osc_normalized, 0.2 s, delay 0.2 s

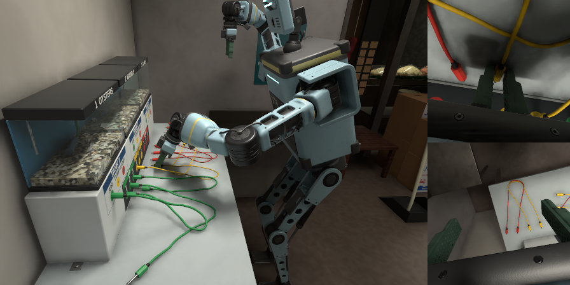R 295 -316 401, 0 0 -100, 0 100 0, 110. L 624 137 16, 49 -1 -87, 4 100 1, 14. Base. Camera 479 1061 545, -8 -90 -42, -100 7 3

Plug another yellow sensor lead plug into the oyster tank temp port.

[0.000, 0.000, 0.000, 0.000, 0.000, 0.000, -1.00, -0.028, 0.001, 0.051, 0.000, 0.000, 0.000, 1.00, 0.000, 0.000, 0.000]
